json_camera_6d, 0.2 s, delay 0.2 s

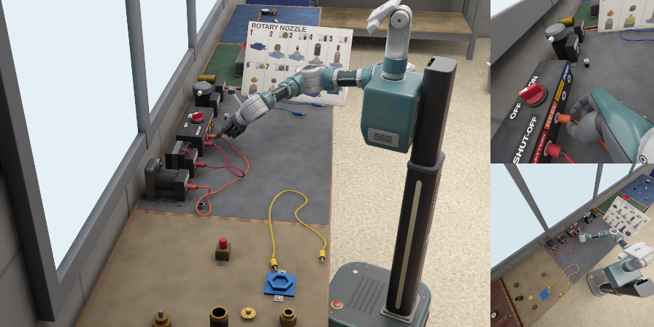R -104 -102 2262, -73 64 24, 13 -22 97, 3, tips 12 40 122, 14 71 125, 7 45 63, -11 43 56, -22 42 51. Base. Camera 1128, 0 -86 -52
{"arm": {"position": [-0.104, -0.102, 2.262], "rotation": [-0.668, -0.740, -0.077, 0.131, -0.219, 0.967], "gripper": 0.003, "thumb": [0.012, 0.040, 0.122], "index": [0.014, 0.071, 0.125], "middle": [0.007, 0.045, 0.063], "ring": [-0.011, 0.043, 0.056], "little": [-0.022, 0.042, 0.051]}, "base": [0.000, 0.000, 0.000]}

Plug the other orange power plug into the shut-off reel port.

{"arm": {"position": [-0.097, -0.098, 2.265], "rotation": [-0.654, -0.752, -0.086, 0.123, -0.217, 0.968], "gripper": 0.000, "thumb": [0.008, 0.051, 0.117], "index": [0.014, 0.065, 0.125], "middle": [0.007, 0.045, 0.063], "ring": [-0.010, 0.043, 0.056], "little": [-0.022, 0.042, 0.051]}, "base": [0.000, 0.000, -0.001]}
